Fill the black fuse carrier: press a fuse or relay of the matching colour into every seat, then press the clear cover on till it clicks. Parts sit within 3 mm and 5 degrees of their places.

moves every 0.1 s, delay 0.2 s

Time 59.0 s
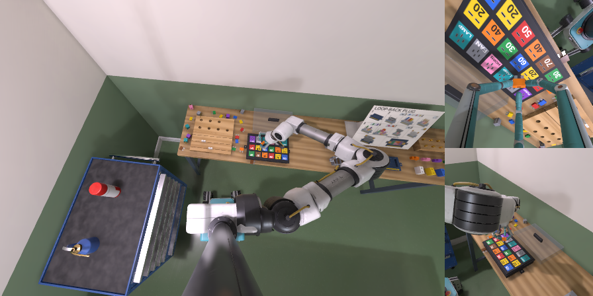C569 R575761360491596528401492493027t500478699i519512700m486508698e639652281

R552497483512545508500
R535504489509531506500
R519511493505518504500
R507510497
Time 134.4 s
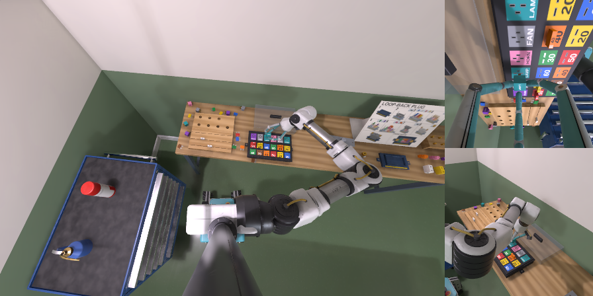C569 R577751370455589505445477420027t500481699i520513700m486508698e638666281

Rt500502500
Rt500503500i495495499m501499500
R498498499t500504499i494495498m502499499
Ri495495499
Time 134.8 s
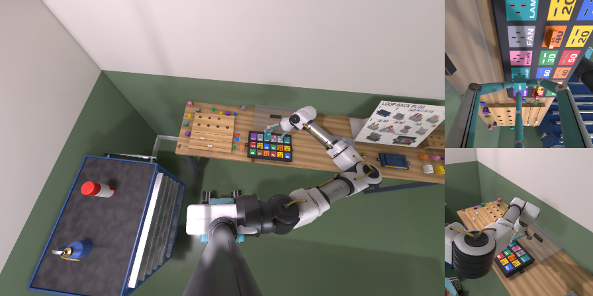C569 R577751370455589505445477420028t500481699i520513700m485509699e638666281

R498497499t500503499i497496499m499500500
Ri498496499m498501501
Rt500502500i498497499
Rm498501501
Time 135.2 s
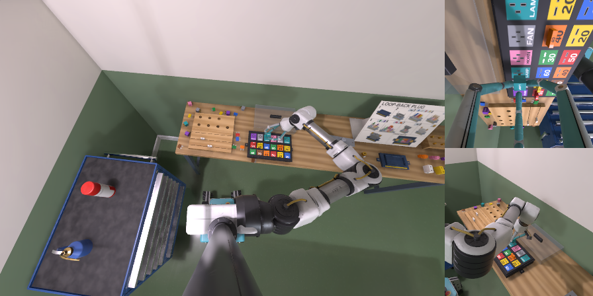C569 R577751370455589505445477420027t500481699i520513700m486508698e638666281

hold
R498499499t500501499i498498499
R491498500500499497500t500501500i499499500m501500500
R480497502500498493500t500499500i501500500m501500500
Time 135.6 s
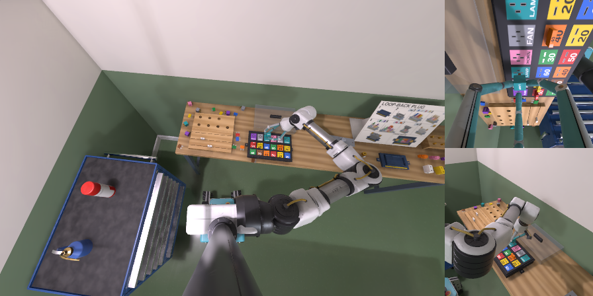C569 R577751370455589505445477420028t500480700i520513700m484509699e638666281

R462496504500495485500t500499500i501501500m499500500
R445495507500493478500t500498500i502501500m498501500e476505548
R434493509500491472500t500498500i502501500m497502500
R431492511499491471500t500494500i505502500m494503500
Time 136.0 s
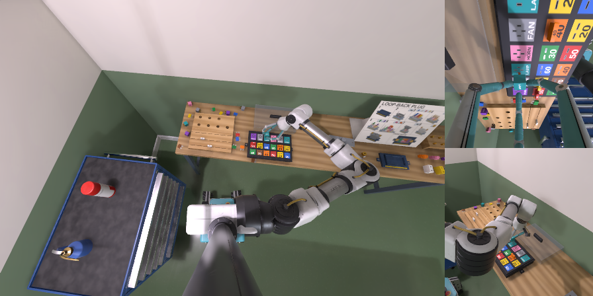C569 R572750371461592504445480419030t500479700i521513700m484509699e636667285

R441493509499493475500t500494500m494504500
R455495506499495481500i501500500
R474497502500497488500
R488498500
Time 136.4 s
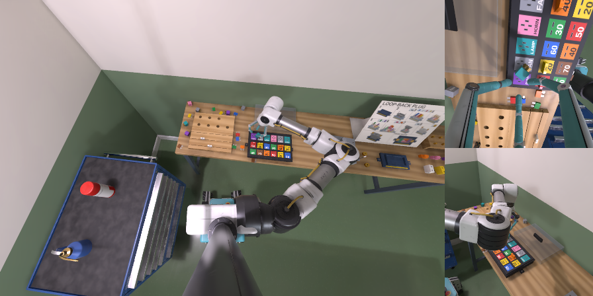C569 R554748374490600500450495413042t500473700i526515700m478512699e623668306

hold
hold
hold
hold
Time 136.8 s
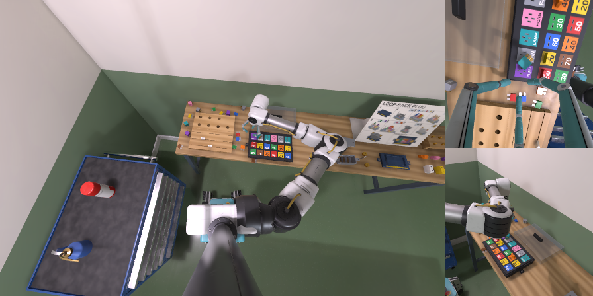C569 R549748375501600500452500412043t500472700i525515700m476514699e617668314

R503499498502507503500
R508499497504516506500
R516500495507529511500
R521500494509538515500
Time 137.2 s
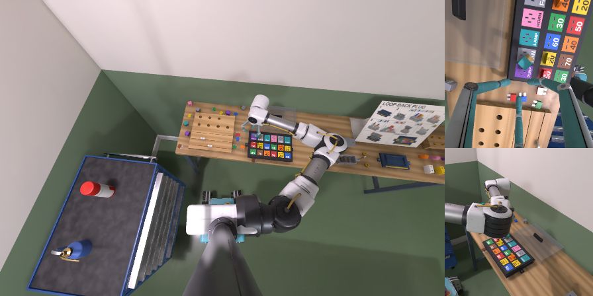C569 R549748375500600500451500413043t500472700i525515700m476514699e617668313

R525503494509545519500e541501443
R525505494508546522500
R521511494505538519500
R515516496503527515500
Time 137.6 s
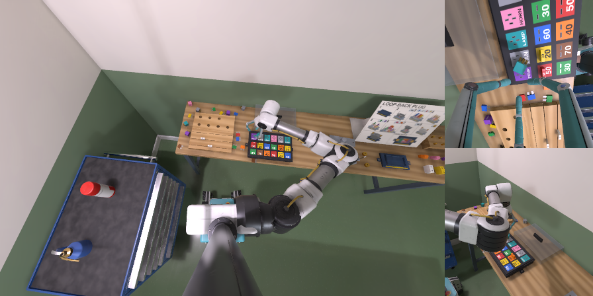C569 R554749374488599511423498437043t500472700i525515700m476514699e627670301

R507519498502515508500
R502519499501507504500
R499513499
hold
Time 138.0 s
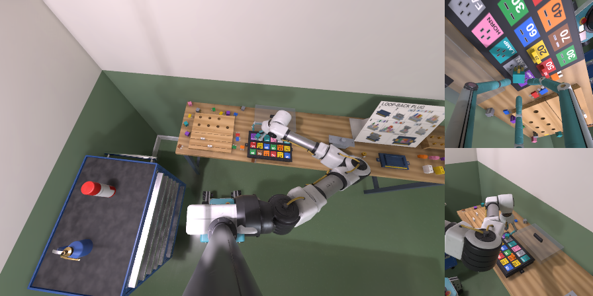C569 R559755375475594523407483469043t500472700i525515700m476514699e634672288

R499501499
hold
hold
Rt500506500i495497500m504498501
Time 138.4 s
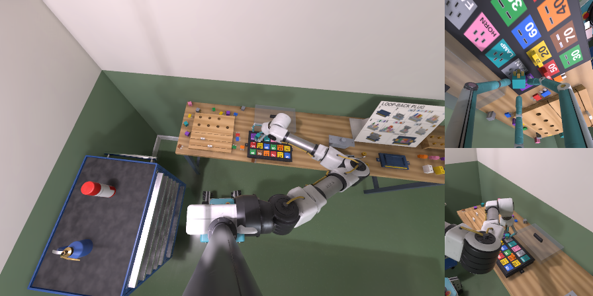C569 R559758374475594524406483469043t500472700i525515700m476514699e634673287

Rm504498501
Rt500506500i495497500m504497500
Rt500504499i496497499m504497499
Rt500505498i494496498m506496498
Rt500505498i494496498m506497498
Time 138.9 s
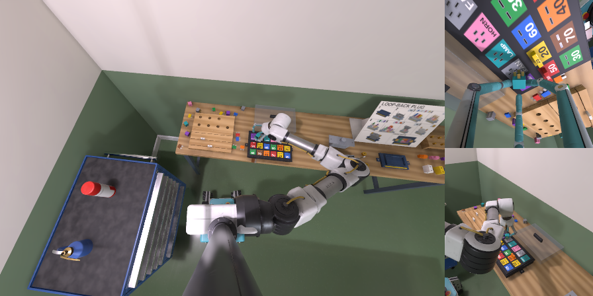C569 R559758374475594524406483469032t500478700i520512700m481511700e634673287

hold
Ri495495499
Ri495494498
hold
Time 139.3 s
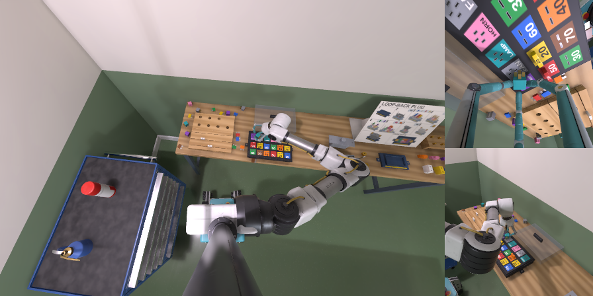C569 R559758374475594524406483469026t500480699i518512699m487508698e634673287

hold
R497490499500498501500
R494483500500495503500
R482483504502483509500
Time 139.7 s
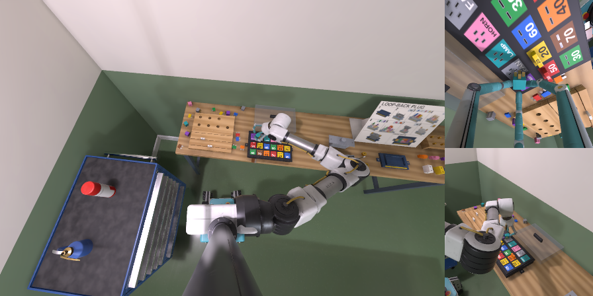C569 R559758374475594524406483469025t500480699i518512699m487508698e634673287

R470489508504471516500i497494498
R459497511508462523500
R456502512512460526500
R460509510513466524500
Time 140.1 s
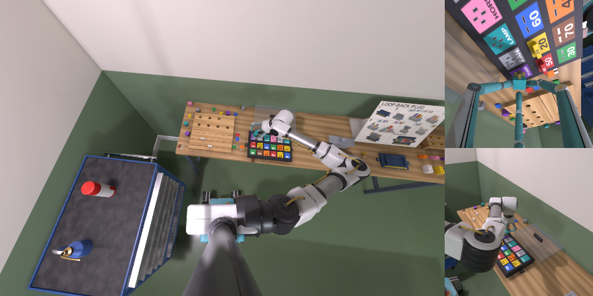C569 R550753376456588517421471446026t500480699i518512699m487508698e633672289

R469514508512474519500
R480519504508484512500
R491521501e493513507
R502517499e498506501
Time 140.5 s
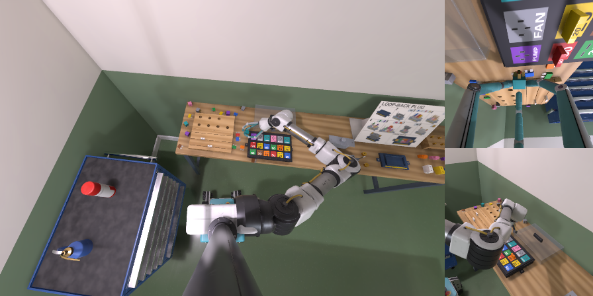C569 R538757379433573509451465420026t500480699i519512699m487508698e629679294

R509511497
R509503497500500497500
R506497498500500493500
R501492498499500488500
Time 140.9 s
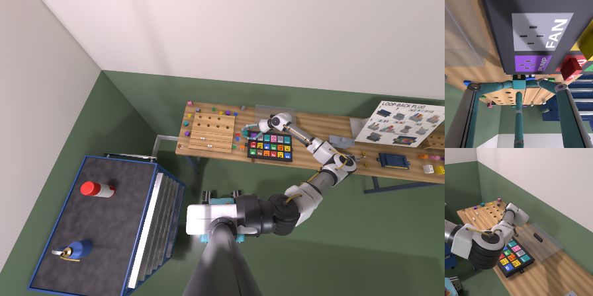C569 R539761378431572508454465419026t500480699i519512699m487508698e628680294

R499488499498500483500
R500485499497500478500
R501483499497500474500
R503485499497500471500
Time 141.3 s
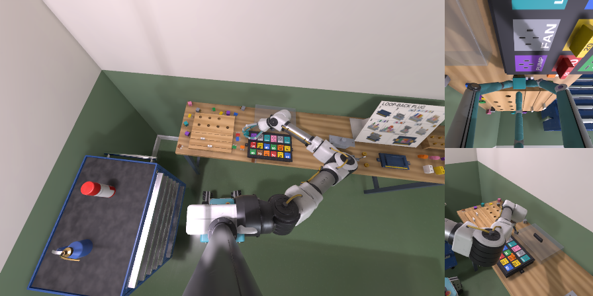C569 R540759378444582507449471419026t500480699i518512699m487508698e628677297

R504487499497500471500
R504492499498500479500
R502493499e492492512
R499490499
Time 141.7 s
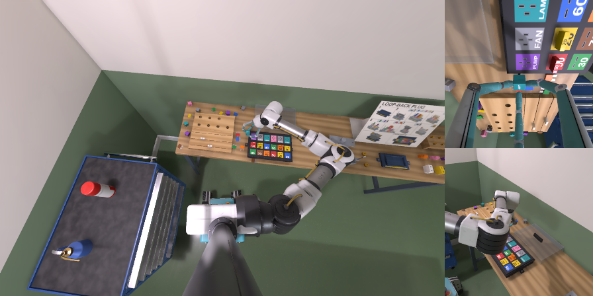C569 R543756378468595504443484420026t500480699i518512699m487508698e624674303

R501483498
R519482494500500503500
R542483490501500508500
R564487484501500512500
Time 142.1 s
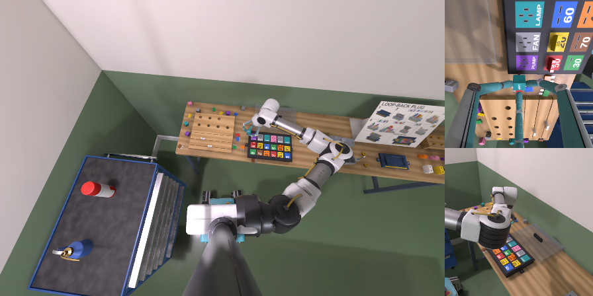C569 R545753378474597503442487420026t500480699i518512699m487508698e622672306

R574488482502500513500
R572490483502500512500
R561493486501500511500
R541502490
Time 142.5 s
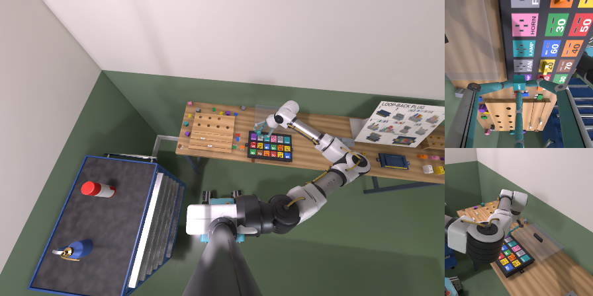C569 R564749373463593505443481420026t500480699i518512699m487508698e632668292

R522509494500500504500
R507510497
hold
hold
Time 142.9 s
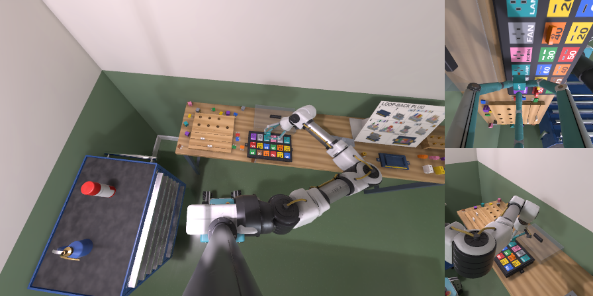C569 R576750371455589505445477419026t500480699i519512699m487508698e637666282

hold
hold
R502501499500500505500
R505504500500499510500
R506506500500499511500
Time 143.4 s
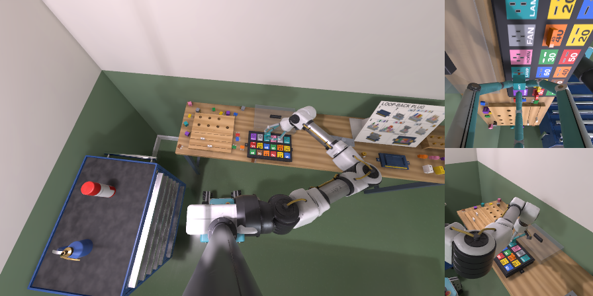C569 R576751371455589505445477420026t500480699i519512699m487508698e637666281

R503506500
R499504500
R497503499
R497502499
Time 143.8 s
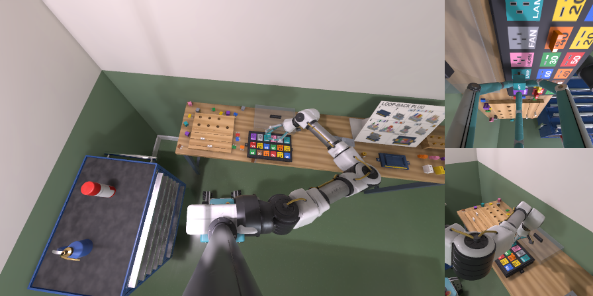C569 R578753371446584505449472419026t500480699i519512699m487508698e637667280

R497502499
hold
R498501499
R499501498
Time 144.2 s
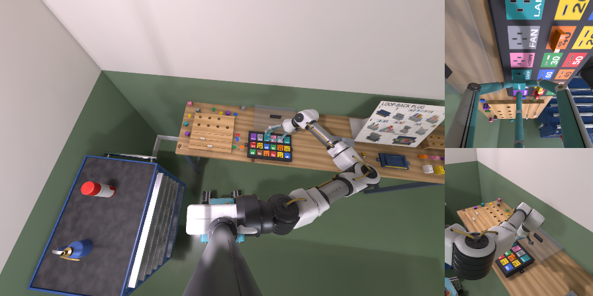C569 R577754371446584505449471419026t500480699i519512699m487508698e637668281

R499502498e500498501
hold
R499501499
hold
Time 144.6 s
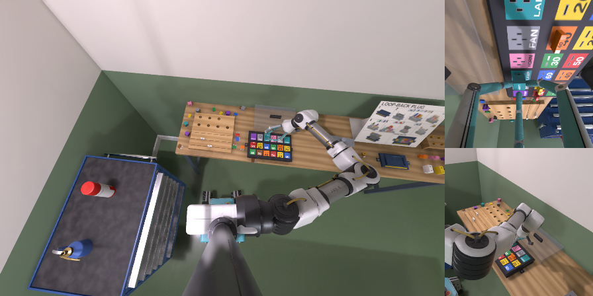C569 R577755371446584505449471419026t500480699i518512699m487508698e637668281

hold
hold
Rt500507499i492490498m505497499
Rt500512497i486487495m510494496
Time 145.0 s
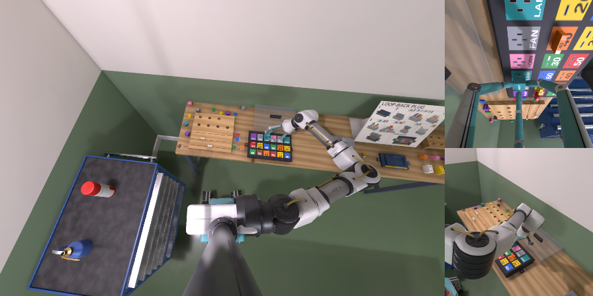C569 R577755371446584505449472419025t500480699i518512699m487508698e637667281

Ri485486494m510494496
R498502498t500513496m507496497
R498504498i486485494m504498499
R498506498i487484494
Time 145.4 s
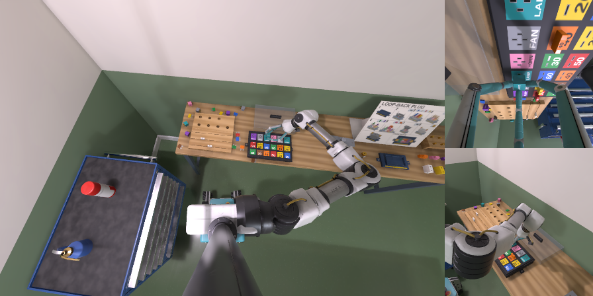C569 R577755371446584505449472419020t500480699i517512699m492505696e637667281

R499508498
R499508498
R499508498
Ri489482494
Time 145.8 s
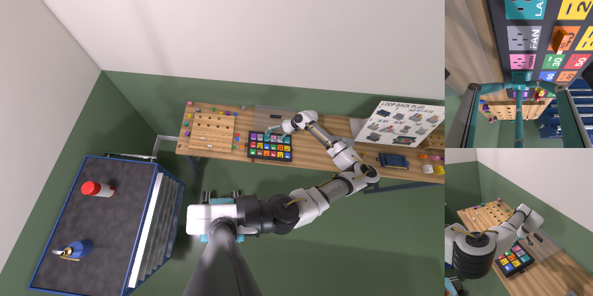C569 R577756371446584505449472419020t500481698i517512699m492505696e637668282

hold
hold
R499505497t500506499i494491498m503499500
R499503497t500501500i500500501m500500501
R499502497t500499500i501500500m499500500
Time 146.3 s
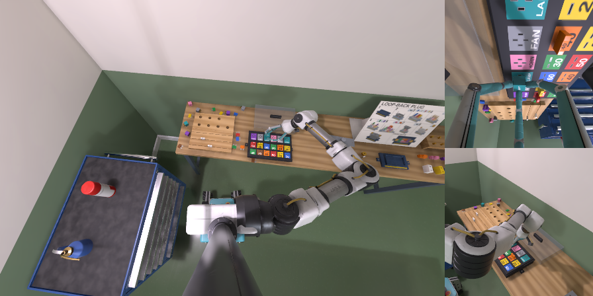C569 R577756372446584505449472419020t500481698i516513698m491505696e638668283

R499501497t500498500i502500500m499501500
R499499497t500498500i502500500m498501500
hold
R498498498
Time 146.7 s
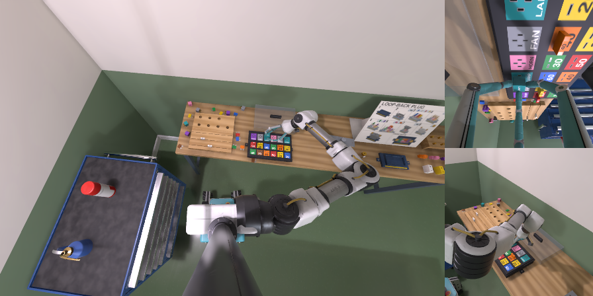C569 R577756371446584505449472419024t500478699i518514699m490506696e637668282

Ri499499499
R498495499500500498500t500501499m500501500
R498492499500500496500i499500500m500502501
R496488499500500491500
R495485498499500485500m499500500
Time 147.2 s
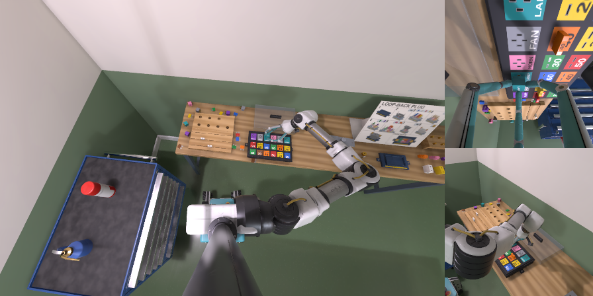C569 R577756371447584505448472419026t500477699i517513698m489507696e637667282

R493486498498500479500m500499500
R493488499498501476500t500502500
R492492500498501475500t500501500
R493495500499501476500t500499501i502499501m494503502
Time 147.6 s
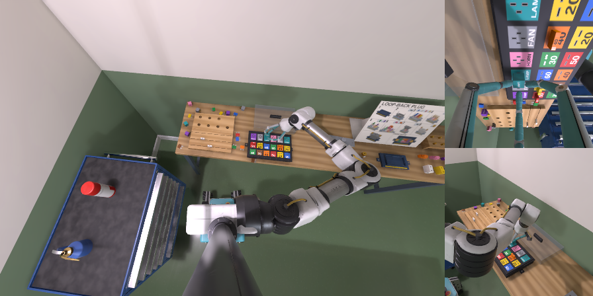C569 R577753370461592503445479419026t500478698i517514699m488507696e636666285

R495497500499500482500t500498501i503499501m493504502
R497498500t500498501m493504502
Rm496502501
hold
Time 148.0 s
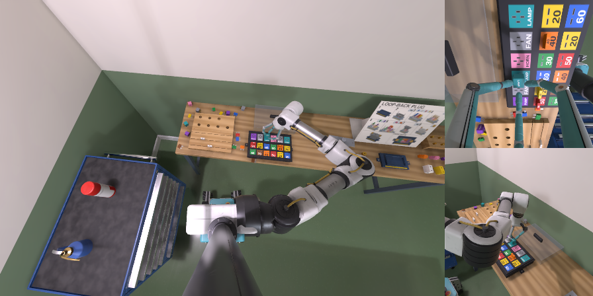C569 R576752370483599502441492420030t500478699i519513699m484510698e634667290

hold
R499499498t500502500i498498500m501499500
R499500498t500508500i493495500m506496500
R499500497t500504499i495496498m504498499
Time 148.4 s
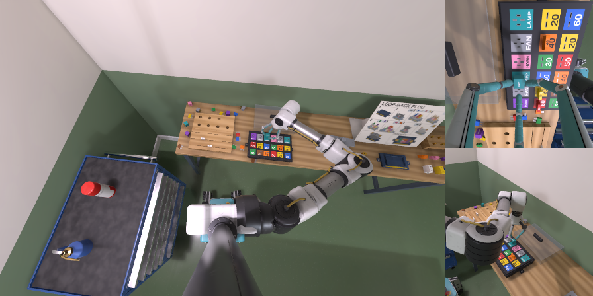C569 R577752371487599502440493420034t500477699i520512700m480511699e633667291

Rt500516495i480488492m520489493
R498500498t500503501i498498501m502499501
Rt500500502i501501503m499500503
R499503499t500502500i496498500m504498500
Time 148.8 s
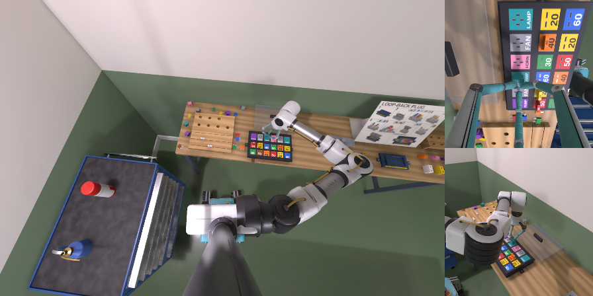C569 R577752370486599502440493420003t500490696i506503695m494504695e633667291

R501505499t500500501i501501501m499500501
R501508499t500499501
R501510499e501500499
R501514498t500495501i505503501
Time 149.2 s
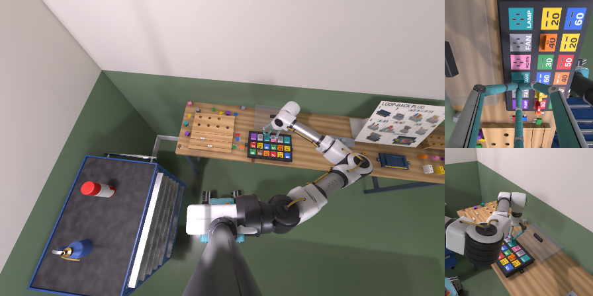C569 R577753371486599502440494420007t500490698i507504698m490505699e633667291

R501516498t500495502i506504502
R500516497499500501500t500494502i507504503
Rt500493503
Rt500491504i508503504
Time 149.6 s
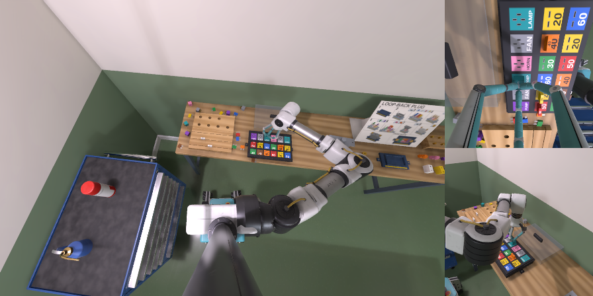C569 R578754371487599503440494420007t500492697i507506697m489506700e634666292

Rt500490504i509503504
Rt500489505i510504505
Rt500488505i511504505
R499506498t500480505i517507505m495503500
R499496498499500500500t500472504i524511504m490506500
R487488500501505499500t500467504i529514504m489507500
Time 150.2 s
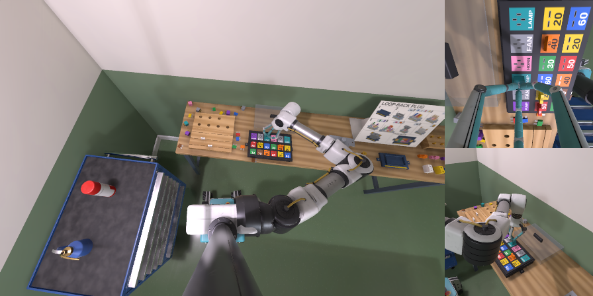C568 R578754372486599503440494420008t500492698i507505698m488506700e634666292

R467485501503513498500t500475502i525513502
R441483502505522497500t500504499i499500499
R422489501506528496500t500513498i489495498
R413496502507532496500t500512498i488495498e468516543
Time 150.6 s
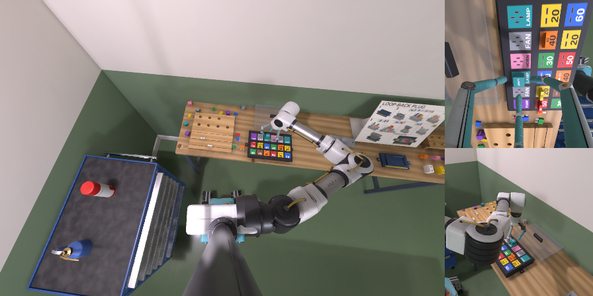C569 R572751371488599505434496425060t500459702i537519701m477513700e632667293

R410500503508534497500e459519548
R410501502509535498500i498499500e451522550
R410501502510535499500t500501500e443525551
R410502502511534500500
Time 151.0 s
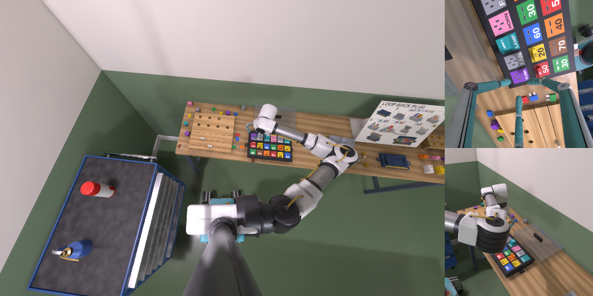C569 R549750373495599514415503448043t500472700i524514699m477514700e623671305

R410501503511534501500
R410502502512534503500
R410501502513533504500
R410502502514533504500
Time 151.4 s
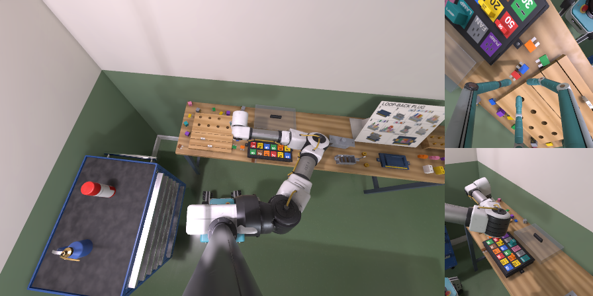C569 R521751375504597526402508484041t500473700i524513700m477514700e603680322

R410501503514532505500e406523521
R410502502515532506500e403520514
R410502502516531507500
R411503502517531507500
